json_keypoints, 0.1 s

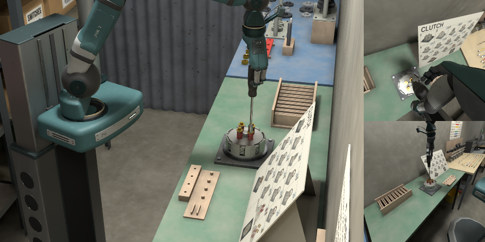R 469 298 303, -41 44 -80, 54 -58 -60, 54, tips 15 13 124, 24 81 125, 7 81 126. Base. Camera 1182 -1097 1041, -50 71 -50, 83 56 -2
{"arm": {"points": [518.9, 245.7, 398.6, 449.3, 319.8, 325.0, 489.3, 276.8, 280.7], "thumb": [15.3, 12.7, 124.1], "index": [23.9, 81.2, 125.4], "middle": [6.8, 81.3, 125.7]}, "base": [0.0, 0.0, 0.000]}

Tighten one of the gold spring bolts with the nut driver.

{"arm": {"points": [537.9, 276.9, 398.5, 441.2, 308.9, 325.0, 497.3, 290.0, 280.4], "thumb": [15.4, 12.1, 124.1], "index": [23.9, 81.6, 125.4], "middle": [6.8, 81.3, 125.6]}}
